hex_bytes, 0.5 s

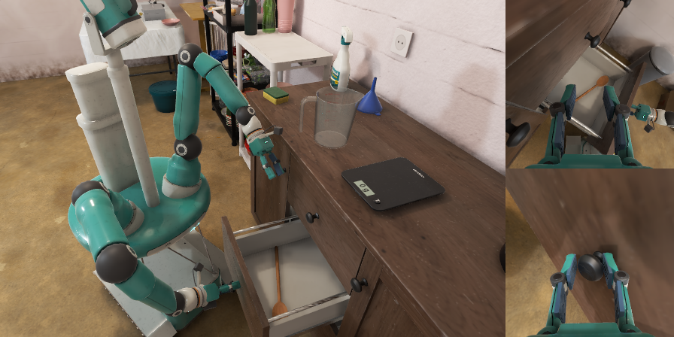R -76 1020 634, 74 43 51, 60 -77 -22, 38. L 78 683 867, 45 64 -62, -63 -27 -73, 40. Camera 1111, 0 61 79, 100 0 0

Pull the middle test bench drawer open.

7FF694592800800800B0B67C8E7B85A5269C5A3941
